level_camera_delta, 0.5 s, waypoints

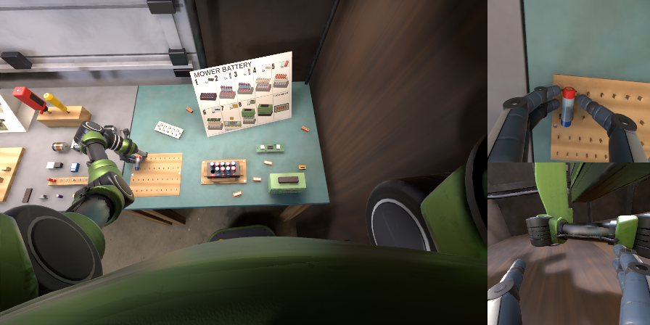R 229 519 -61, 3 -99 -13, 9 13 -99, 126, tips 0 -75 146, 12 74 147, -12 74 147. L -473 911 381, 0 100 0, 100 0 3, 24, tips 0 21 145, 12 -20 146, -12 -20 147. Base. Head -7 68. Camera 1794, 0 93 37, 100 0 0

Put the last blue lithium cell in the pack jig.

R500500500500500500500t500500500i500500500m500500500 L500501499500500500492t500496500i500504500m500505500 B500500500 E500500
